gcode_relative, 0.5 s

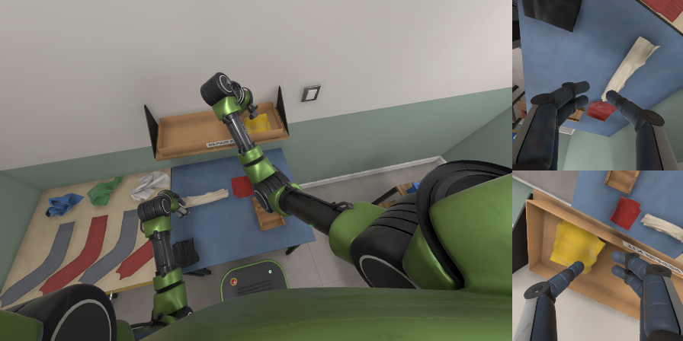R 667 -109 1250, 18 -13 -98, -46 86 -20, 39, tips 0 -28 145, 12 27 146, -12 27 146. L 464 229 991, 8 -24 -97, 94 34 -1, 24, tips 0 21 146, 12 -20 146, -12 -20 146. Base. Camera 101 -15 1789, 51 -12 -85, -23 -97 0

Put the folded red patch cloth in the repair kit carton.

T1 G91 G1 X-68.1 Y-14.9 Z-17.3 A0.9 B0.1 C18.0 S38.7
T2 G91 G1 X0.0 Y0.0 Z0.0 A0.0 B0.0 C0.0 S24.2
